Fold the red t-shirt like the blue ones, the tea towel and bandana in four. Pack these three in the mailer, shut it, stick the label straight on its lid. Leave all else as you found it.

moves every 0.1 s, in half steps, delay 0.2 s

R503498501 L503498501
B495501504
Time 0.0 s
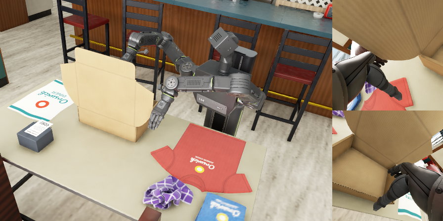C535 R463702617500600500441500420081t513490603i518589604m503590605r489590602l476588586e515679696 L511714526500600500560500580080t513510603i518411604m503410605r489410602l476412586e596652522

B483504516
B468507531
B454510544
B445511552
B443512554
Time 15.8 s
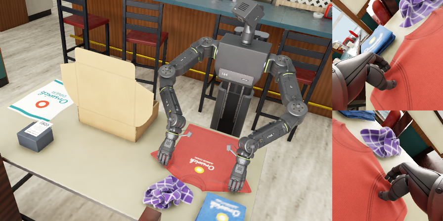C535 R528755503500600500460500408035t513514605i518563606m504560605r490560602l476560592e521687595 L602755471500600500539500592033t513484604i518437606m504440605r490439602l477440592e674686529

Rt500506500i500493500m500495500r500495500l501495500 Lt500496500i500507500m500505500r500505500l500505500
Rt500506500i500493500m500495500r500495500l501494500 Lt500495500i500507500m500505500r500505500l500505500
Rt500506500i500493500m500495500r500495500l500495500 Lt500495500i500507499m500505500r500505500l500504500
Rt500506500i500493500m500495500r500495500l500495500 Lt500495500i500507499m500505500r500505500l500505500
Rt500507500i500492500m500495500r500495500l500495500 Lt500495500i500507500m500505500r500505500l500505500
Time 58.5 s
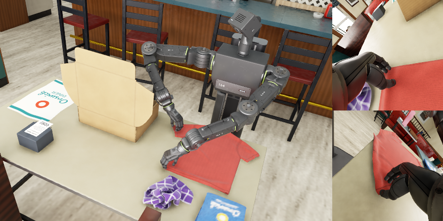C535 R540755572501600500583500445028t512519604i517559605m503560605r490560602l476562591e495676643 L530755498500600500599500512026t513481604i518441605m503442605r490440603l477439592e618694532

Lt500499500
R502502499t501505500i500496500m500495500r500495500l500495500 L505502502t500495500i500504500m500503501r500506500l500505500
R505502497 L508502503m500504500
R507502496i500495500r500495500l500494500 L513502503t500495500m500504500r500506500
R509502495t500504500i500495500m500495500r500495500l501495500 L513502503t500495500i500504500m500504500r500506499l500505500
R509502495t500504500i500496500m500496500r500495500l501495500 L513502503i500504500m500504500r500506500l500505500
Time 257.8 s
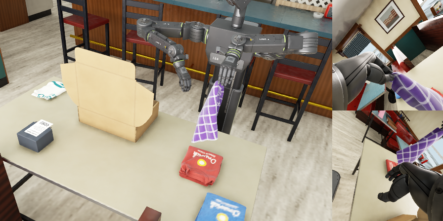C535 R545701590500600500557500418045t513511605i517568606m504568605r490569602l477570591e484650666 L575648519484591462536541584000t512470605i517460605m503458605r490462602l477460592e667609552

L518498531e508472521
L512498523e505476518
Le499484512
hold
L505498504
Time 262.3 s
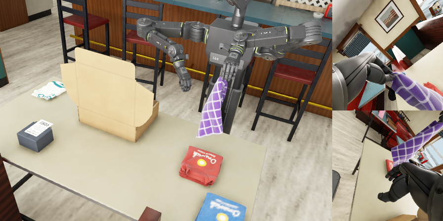C535 R545701590500600500557500418045t513511605i517568606m504568605r490569602l477570591e484650666 L579648528484591463536540584000t512470605i517460605m503458605r490462602l477460592e669600558

L503500501500502500500
L503500501500506500500
L504500503500510500500
L505498504500514500500
L507498505502520499500
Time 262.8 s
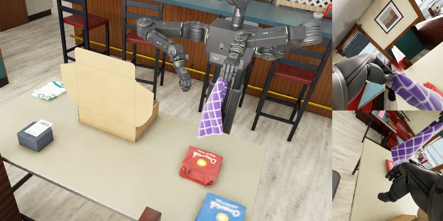C535 R545701590500600500557500418045t513511605i517568606m504568605r490569602l477570591e484650666 L579648528484592463537540583000t512470605i517460605m503458605r490462602l477460592e670601558

L507498505502528499500
L509500504502532499500
L509500504501536497500
L509500504503538496500e544518502
L507500505503538496500
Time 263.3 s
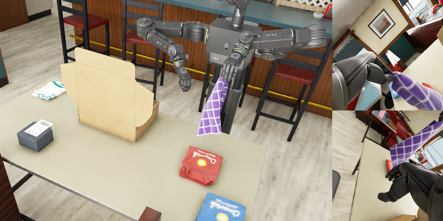C535 R545701590500600500557500418045t513511605i517568606m504568605r490569602l477570591e484650666 L580648528478592468553539575000t512470605i517460605m503458605r490462602l477460592e677604557

L507500505504538498500
L508500507504538498500
L508500507504540498500
L507500505503540496500
L507500505503540496500
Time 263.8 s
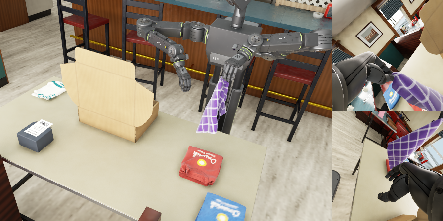C535 R545701590500600500557500418045t513511605i517568606m504568605r490569602l477570591e484650666 L581649529474593475570536561000t512469605i517460605m503458605r490462602l477460592e684607558

L507500505503538496500
L507500505504538498500e515514499
L507500505504538498500
L507500505504538498500
L505500506503538496500
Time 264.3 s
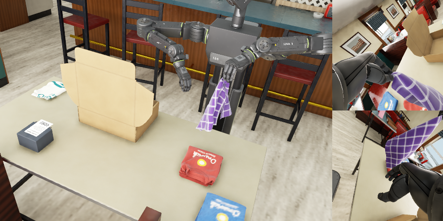C535 R545701590500600500557500418045t513511605i517568606m504568605r490569602l477570591e484650666 L582649531470594486586533539000t511469605i517460605m503458606r490462602l477460592e689611558

L505500506501540497500m501508496
L505500506501540497500
L505500506501540497500
L505500506500540496500
L505500506500538496500
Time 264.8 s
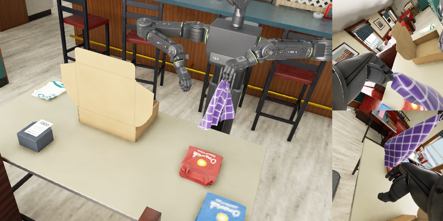C535 R545701590500600500557500418045t513511605i517568606m504568605r490569602l477570591e484650666 L583649532470595494594531518000t511470605i517460605m502458606r490462602l477460592e690617555

L505500506497538495500
L505500506497538495500
L506500508497540495500e477516485
L505500509497540495500
L505500509500538496500
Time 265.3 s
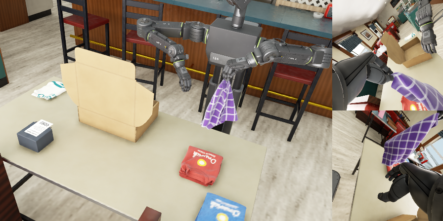C535 R545701590500600500557500418045t513511605i517568606m504568605r490569602l477570591e484650666 L583649533473596500596527492000t512470605i517460605m502458606r490462602l477460592e688624551

L504500507500538496500
L505502506499538494500
L505500506497538495500
L505500506497538495500
L505500506497538495500
